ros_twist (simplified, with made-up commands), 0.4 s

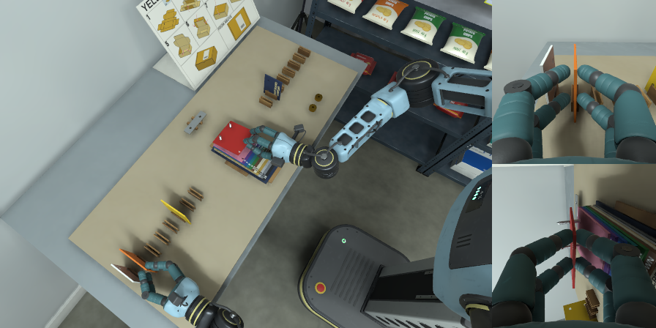R 601 -29 929, 96 6 -26, -26 1 -96, 0, tips 19 -7 130, 19 8 130, -19 7 130, -19 -7 130. L 614 405 921, 100 -2 -9, -2 -100 0, 7, tips 19 11 131, 19 -12 131, -19 -12 131, -19 11 131. Base. Camera 386 323 1674, 23 -34 -91, -84 -54 -1

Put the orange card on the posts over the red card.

right_twist: {linear: {x: 0.008, y: -0.001, z: 0.003}, angular: {x: -0.04, y: 0.00, z: -0.16}}
right_gripper: {position: 0.007}
right_thumb: {thumb_x: 0.002, thumb_y: -0.013, thumb_z: 0.001}
right_index: {index_x: 0.000, index_y: 0.011, index_z: 0.003}
right_middle: {middle_x: 0.000, middle_y: 0.012, middle_z: 0.003}
right_ring: {ring_x: 0.000, ring_y: -0.015, ring_z: 0.001}
left_twist: {linear: {x: -0.001, y: 0.000, z: 0.000}, angular: {x: 0.00, y: 0.00, z: 0.00}}
left_gripper: {position: 0.000}
left_thumb: {thumb_x: 0.000, thumb_y: -0.011, thumb_z: 0.000}
left_index: {index_x: 0.000, index_y: 0.010, index_z: 0.000}
left_middle: {middle_x: 0.000, middle_y: 0.010, middle_z: 0.000}
left_ring: {ring_x: 0.000, ring_y: -0.013, ring_z: 0.000}
cmd_vel: {linear: {x: 0.000, y: 0.000}, angular: {z: 0.000}}
